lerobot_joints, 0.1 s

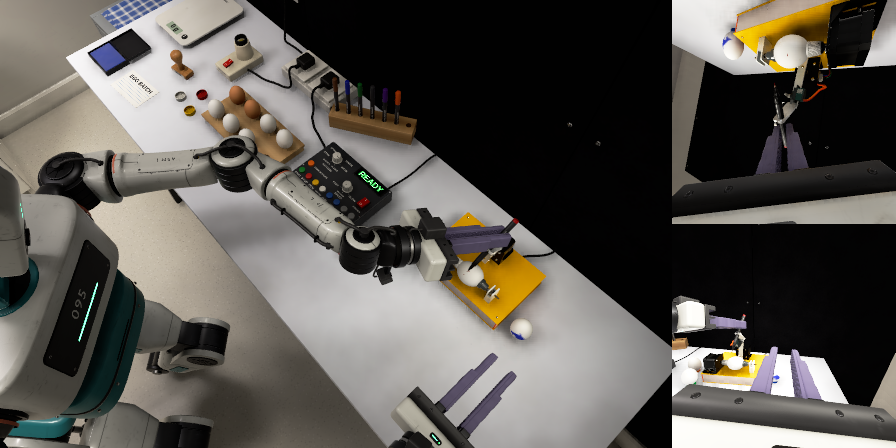R joints 84 21 -73 45 -46 28 -55, 807 -59 192, 69 71 -14, 71 -70 -7, 25. L joints 90 13 -83 54 18 -61 91, 831 175 189, 92 27 -27, -35 90 -28, 9. Torso joints 162. Camera 620 -255 979, -8 49 -87, 100 7 -6
{"right_j1.pos": 83.8, "right_j2.pos": 21.3, "right_j3.pos": -72.6, "right_j4.pos": 45.1, "right_j5.pos": -45.9, "right_j6.pos": 27.7, "right_j7.pos": -55.1, "right_grip.pos": 19, "left_j1.pos": 90.4, "left_j2.pos": 12.5, "left_j3.pos": -83.4, "left_j4.pos": 54.5, "left_j5.pos": 17.7, "left_j6.pos": -61.5, "left_j7.pos": 91.0, "left_grip.pos": 7, "t1.pos": 161.9}

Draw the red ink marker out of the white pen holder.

{"right_j1.pos": 83.8, "right_j2.pos": 21.3, "right_j3.pos": -72.6, "right_j4.pos": 45.1, "right_j5.pos": -45.9, "right_j6.pos": 27.8, "right_j7.pos": -55.1, "right_grip.pos": 19, "left_j1.pos": 91.5, "left_j2.pos": 11.7, "left_j3.pos": -82.4, "left_j4.pos": 50.7, "left_j5.pos": 19.0, "left_j6.pos": -59.2, "left_j7.pos": 88.5, "left_grip.pos": 6, "t1.pos": 161.9}
